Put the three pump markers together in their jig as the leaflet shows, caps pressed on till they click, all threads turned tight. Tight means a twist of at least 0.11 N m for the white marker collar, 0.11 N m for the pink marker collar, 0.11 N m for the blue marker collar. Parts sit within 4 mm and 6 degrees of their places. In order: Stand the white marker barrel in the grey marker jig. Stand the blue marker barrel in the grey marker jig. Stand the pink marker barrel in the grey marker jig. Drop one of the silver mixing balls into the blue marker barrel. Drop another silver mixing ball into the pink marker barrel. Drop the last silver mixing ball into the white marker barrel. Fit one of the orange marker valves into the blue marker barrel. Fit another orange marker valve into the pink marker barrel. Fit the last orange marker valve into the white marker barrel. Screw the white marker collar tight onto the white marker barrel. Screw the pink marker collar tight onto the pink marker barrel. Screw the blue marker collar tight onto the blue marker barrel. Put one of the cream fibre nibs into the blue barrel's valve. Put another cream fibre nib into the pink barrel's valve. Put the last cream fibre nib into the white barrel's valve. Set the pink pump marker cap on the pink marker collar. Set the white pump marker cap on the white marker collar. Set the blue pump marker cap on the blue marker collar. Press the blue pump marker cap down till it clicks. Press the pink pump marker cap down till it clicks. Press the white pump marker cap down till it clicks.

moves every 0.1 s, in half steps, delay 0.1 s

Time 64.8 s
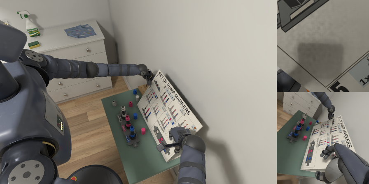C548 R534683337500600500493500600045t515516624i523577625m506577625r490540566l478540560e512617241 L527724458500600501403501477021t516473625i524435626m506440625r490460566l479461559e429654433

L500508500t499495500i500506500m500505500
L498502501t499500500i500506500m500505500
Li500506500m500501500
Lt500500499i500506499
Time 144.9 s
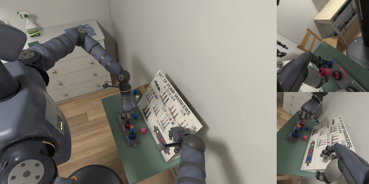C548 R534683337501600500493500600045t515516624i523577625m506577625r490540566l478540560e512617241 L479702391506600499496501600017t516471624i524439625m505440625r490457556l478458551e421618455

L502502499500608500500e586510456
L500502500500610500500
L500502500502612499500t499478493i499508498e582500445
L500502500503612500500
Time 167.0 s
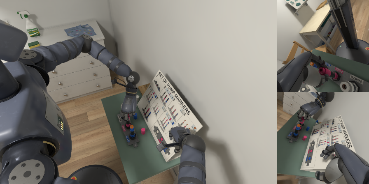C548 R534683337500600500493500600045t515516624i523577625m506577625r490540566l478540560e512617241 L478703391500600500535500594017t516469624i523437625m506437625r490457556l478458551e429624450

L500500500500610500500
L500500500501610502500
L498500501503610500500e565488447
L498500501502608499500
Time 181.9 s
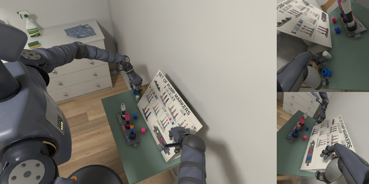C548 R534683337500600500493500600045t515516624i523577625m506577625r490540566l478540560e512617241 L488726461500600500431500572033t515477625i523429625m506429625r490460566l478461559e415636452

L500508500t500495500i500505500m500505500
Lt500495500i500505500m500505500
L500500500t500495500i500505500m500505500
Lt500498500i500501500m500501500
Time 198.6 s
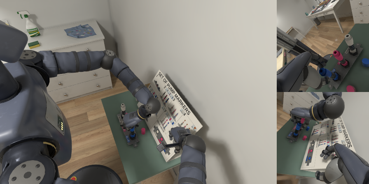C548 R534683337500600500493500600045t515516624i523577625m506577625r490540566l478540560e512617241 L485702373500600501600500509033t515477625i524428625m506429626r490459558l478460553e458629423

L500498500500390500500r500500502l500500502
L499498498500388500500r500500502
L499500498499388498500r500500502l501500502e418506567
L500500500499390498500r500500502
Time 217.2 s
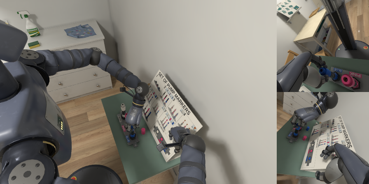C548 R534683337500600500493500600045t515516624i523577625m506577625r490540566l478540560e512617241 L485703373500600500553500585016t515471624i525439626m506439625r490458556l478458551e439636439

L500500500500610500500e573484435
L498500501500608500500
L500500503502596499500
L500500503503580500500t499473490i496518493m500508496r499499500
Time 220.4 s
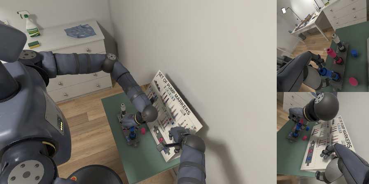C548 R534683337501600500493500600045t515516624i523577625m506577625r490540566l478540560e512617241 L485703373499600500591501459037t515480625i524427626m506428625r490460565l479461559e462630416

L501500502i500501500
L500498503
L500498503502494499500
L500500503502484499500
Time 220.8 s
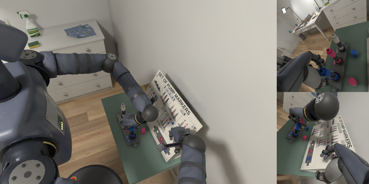C548 R534683337500600500493500600045t515516624i523577625m506577625r490540566l478540560e512617241 L485703373499600501591501459036t515479625i524428626m506428625r490460566l478461560e462630416

L501500502499464498500
L500500500499434498500
L500500500500414500500e470516536
L498500501500408500500
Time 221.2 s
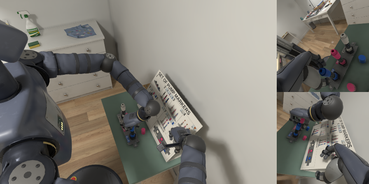C548 R534683337500600500493500600045t515516624i523577625m506577625r490540566l478540560e512617241 L485703373500600501600500496036t515479625i524428626m506428625r490460566l478461560e459632420

L500500500499408498500
L500500500499408498500e448514553
L498500501500418500500
L498500501500434500500
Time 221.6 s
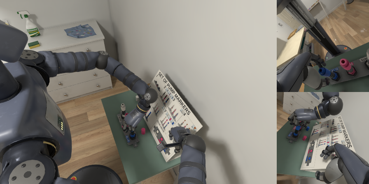C548 R534683337500600500493500600045t515516624i523577625m506577625r490540566l478540560e512617241 L485703373500600501579500561036t515479625i524428626m506428625r490460566l478461560e449636430

L499500498499456498500
hold
L502500499500496500500
hold
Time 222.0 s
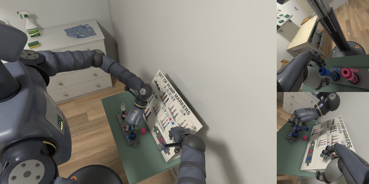C548 R534683337500600500493500600045t515516624i523577625m506577625r490540566l478540560e512617241 L485703373500600500561500579036t515479625i524428626m506428625r490460566l478461560e442637436

L500500500
hold
hold
L498500501500494500500
L500500500500486500500
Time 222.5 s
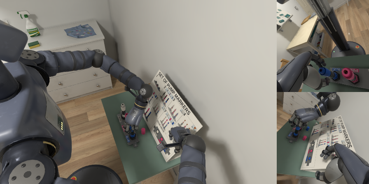C548 R534683337500600500493500600045t515516624i523577625m506577625r490540566l478540560e512617241 L485703373500600500560500580036t515479625i524428626m506428625r490460566l478461560e443637436

L500500500500464500500e474498522
L500500500500434500500
L498500501499414498500
L498500501499408498500e431496543
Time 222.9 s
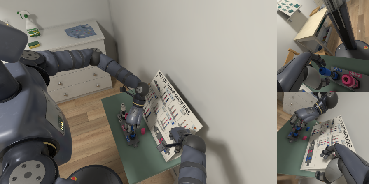C548 R534683337500600500493500600045t515516624i523577625m506577625r490540566l478540560e512617241 L485703373499600501535499594036t515479625i524428626m506428625r490460566l478461560e437637440

L500498500500408500500
L500498497500410500500e441502527
L499500496499418498500e439526512
L502500499499432498500
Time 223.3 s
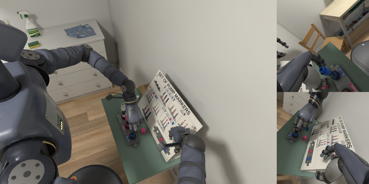C548 R534683337500600500493500600045t515516624i523577625m506577625r490540566l478540560e512617241 L485703373499600501467499595036t515479625i524428626m506428625r490460566l478461560e423637448

L501500502500454500500
L500498500500478500500
L500500500
hold
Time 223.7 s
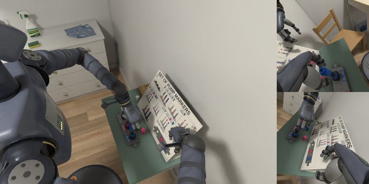C548 R534683337500600500493500600045t515516624i523577625m506577625r490540566l478540560e512617241 L485703373500600500436500577036t515479625i524428626m506428625r490460566l478461560e416642449

hold
Lt500494500i500506500m500505500
hold
Lt500494500i500506500m500505500
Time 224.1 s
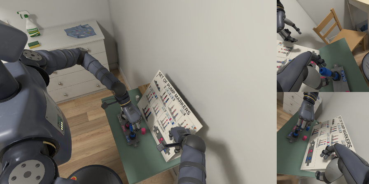C548 R534683337500600500493500600045t515516624i523577625m506577625r490540566l478540560e512617241 L485703373500600500436500577030t515476625i524432626m506430625r490460566l478461560e416642448

Lt500494500i500506500m500505500
Lt500494500i500506500m500505500
Lt500499499i500501499m500505500
Lt500500499m500505500
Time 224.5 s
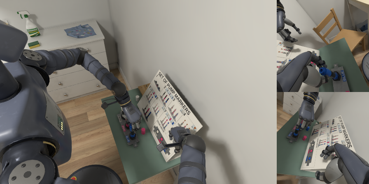C548 R534683337500600500493500600045t515516624i523577625m506577625r490540566l478540560e512617241 L485703373500600500436500577020t515472625i524436626m506436625r490460566l478461560e416642448

Lt501488497i499507498m500503499r500499499l501500499
Lt502477494i498512498m500506497r500500497l501500497
Lt502476493i498512497m500507496
L500500500500510500500r500500497l501500497
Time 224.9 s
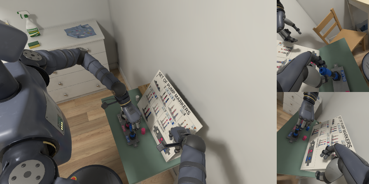C548 R534683337500600500493500600045t515516624i523577625m506577625r490540566l478540560e512617241 L485703373500600500436500577018t515470625i524437626m506437625r490460564l479461558e416642448

L498500501500528500500i498513496m499509496r500500497l501500497
L500500500500542500500r500500497
L500500500500548500500t503478493r500500497l500500498
L500500500500548500500t502477492i497513495r500500497l500500498
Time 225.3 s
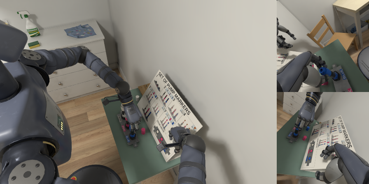C548 R534683337500600500493500600045t515516624i523577625m506577625r490540566l478540560e512617241 L485703373500600500455500590017t516470625i525437626m506438625r490460561l479461555e419639449

L499500498500548500500t500476491i497514495l500500498
L499500498500550500500t498474490i497516494m500509496r500499498l500499498
L497500500500550500500t497473490i498518494
L496500498500540500500t495473489
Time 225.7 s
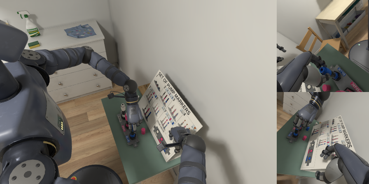C548 R534683337500600500493500600045t515516624i523577625m506577625r490540566l478540560e512617241 L486703373500600500490500600015t521469624i524436626m505440624r490460558l479460552e426638446

L496500498500522500500t492473489r499499499l500499499
Lt490473489i496519493
hold
Lt488474490r500498499l500499499
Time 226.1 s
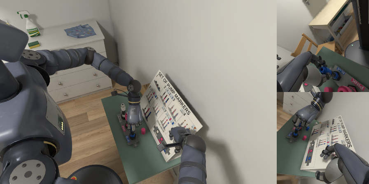C548 R534683337500600500493500600045t515516624i523577625m506577625r490540566l478540560e512617241 L486703373500600499504501600014t523468624i524436626m504441624r490459557l478459551e429639445

L499500498500500500500
Lt487474489
L497498500
Lt486474489
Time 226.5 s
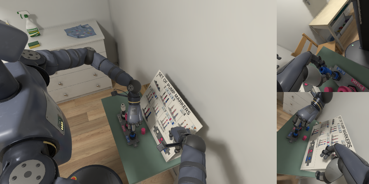C548 R534683337500600500493500600045t515516624i523577625m506577625r490540566l478540560e512617241 L486703373500600499503501600015t522468624i523436626m504441624r490457556l478458551e429639445

L499500498500500500500
hold
hold
hold
Lt493480493i499515495m501505497
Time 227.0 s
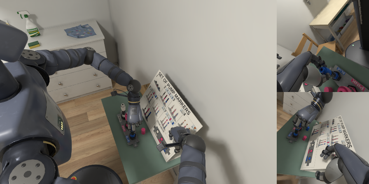C548 R534683337500600500493500600045t515516624i523577625m506577625r490540566l478540560e512617241 L486703373500600499502501600015t522468624i523436626m504441624r490457556l478458551e429639445

Lt496493498i500505499m501502499
Lt500501500i499499500m500499500
Lt499502500i499498500m500498500
Lt499503500i499497500m500496500
Lt498504500i500496500m500495500
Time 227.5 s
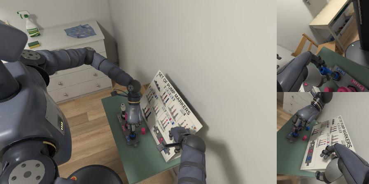C548 R534683337500600500493500600045t515516624i523577625m506577625r490540566l478540560e512617241 L486703373500600499503501600019t523471625i524434626m504439624r490457556l478458551e429639445

Lt495509500i500493500m500489501r500500503l500502504
Lt494507500i500495499m501491501r500501504l500501503
Lt495504500r500502507l501502505
Li500500499m501499500r500501504l501501502
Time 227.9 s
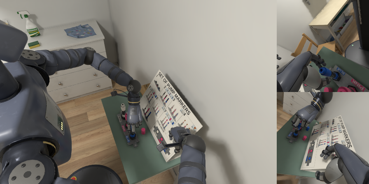C548 R534683337500600500493500600045t515516624i523577625m506577625r490540566l478540560e512617241 L486703373500600499503501600036t518479625i523428626m505428625r490458559l478459554e429639444

Lt498500500m501500500r500499503l500500502
Lr500500502l500500502
Lr500500502
hold
Lr500501501l500500502
L500496500i500499500m500499500r500501501
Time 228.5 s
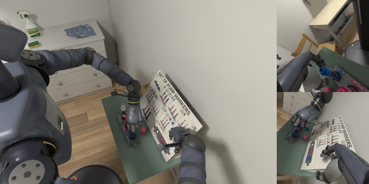C548 R534683337500600500493500600045t515516624i523577625m506577625r490540566l478540560e512617241 L486703373500600499503501600036t515479625i523428625m506428625r490459564l478461558e429639444

L498478501501502502500r500501501
L496460501l501500501
L497456500
L499464498
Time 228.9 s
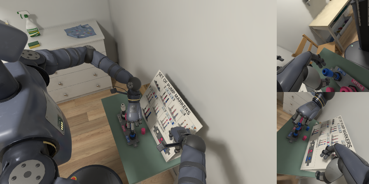C548 R534683337500600500493500600045t515516624i523577625m506577625r490540566l478540560e512617241 L485697373500600500504500600037t515479625i523427625m506427625r490460566l479461559e429637445

L499478498
hold
hold
L500500500
hold
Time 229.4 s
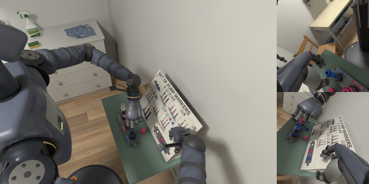C548 R534683337500600500493500600045t515516624i523577625m506577625r490540566l478540560e512617241 L485694373500600500504500600037t515479625i523427625m506427625r490460566l479461560e429635446

Lt500503500i500495501m500504498
Lt499513501i497485502m499517487
Lt500525500i496475500m499528467
Lt500528498i493476498m500523459
Lt500520497i494483496m501510466
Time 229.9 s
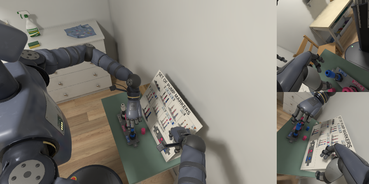C548 R534683337500600500493500600045t515516624i523577625m506577625r490540566l478540560e512617241 L485694373500600500504500600053t515497626i520406627m505452601r490460566l479461560e429635446

Lt500510498m501503486
Lm500501494
Li500497499m500500497
hold
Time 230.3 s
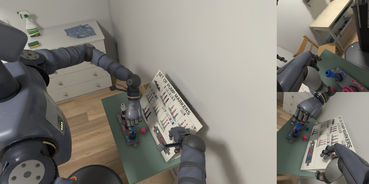C548 R534683337500600500493500600045t515516624i523577625m506577625r490540566l478540560e512617241 L485694373500600500504500600069t515512623i515398625m506457576r490460566l479461560e429635446

L500500503t500496501i500504500
L498498520500504500500t500488501i500512501
L497496542500510500500t500487501i500512500
L495496571500512500500t500488498i500507498
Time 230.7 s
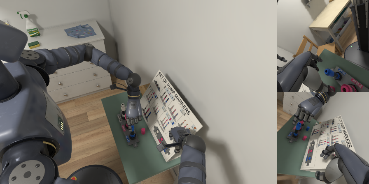C548 R534683337500600500493500600045t515516624i523577625m506577625r490540566l478540560e512617241 L485693376500600500506500600057t515504624i515407627m506457575r490460566l479461560e428635447

L494496592t500490493i500509488e464478526
L495496602499480498500t501488485i501512482
L496496603499452498500t501490485i501510485
L496498603497438500500t501489489i501509493
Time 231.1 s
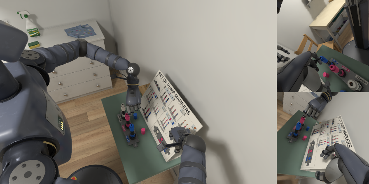C548 R534683337500600500493500600045t515516624i523577625m506577625r490540566l478540560e512617241 L484692396501600499499501600033t516488614i516422611m506457575r490460566l479461560e420631452

L499498603496436498500t501488495i501510499
L503500602496436498500i501510500
L506502603497436500500t501492500i501505500e438476514
L509506600499436498500t500501500i500501499e448476510
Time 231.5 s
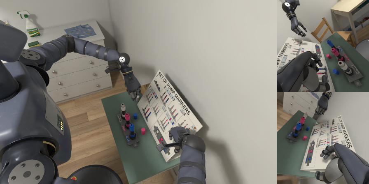C548 R534683337500600500493500600045t515516624i523577625m506577625r490540566l478540560e512617241 L485692419502600497452504588015t517475606i517433608m506457575r490460566l479461560e402627458

L513508595499438498500t500500499i501505498m500500498r500500499l500500498
L518514585499438498500t500501500i500502500m500499500r500500501l500501500
L524518580499436496500t500497500r500500501
L533526572499436496500t500499500i500501500m500500501l500500501
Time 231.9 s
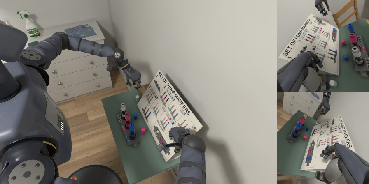C548 R534683337500600500493500600045t515516624i523577625m506577625r490540566l478540560e512617241 L488695439505600497417506555013t517474606i518436607m506456574r490460566l479461559e393624459

L541534563500438497500t500493498i501507498m500500498r500499498l500499498
L552544548500450497500t500499500i500501500m500501500r500500499l500499500
L561554537500466497500t500499501i499497501m500500501r500500501l500500501e556528489
L569566525502490499500i499496501r500500501
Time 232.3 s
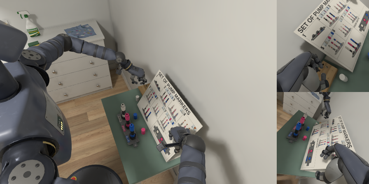C548 R534683337501600500493500600045t515516624i523577625m506577625r490540566l478540560e512617241 L498703452508600498402508517008t517470606i518438607m506457573r490460565l478460559e396626459

L574568518503512500500
L567566508503520500500
L559556502502518499500
L544544496502512499500
